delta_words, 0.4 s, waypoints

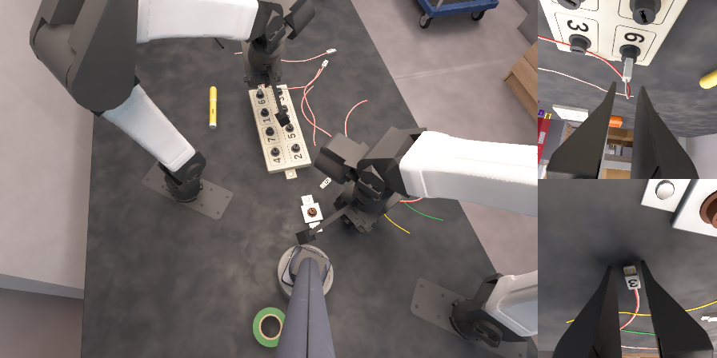R 164 580 188, 21 96 16, -62 1 79, 24. L -16 523 500, -13 81 57, -98 -1 -21, 20. Camera 593, 0 90 44, 100 0 0

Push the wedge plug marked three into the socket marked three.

R open 1 L right 4 up 57 near 20 tipaway 0 close 1
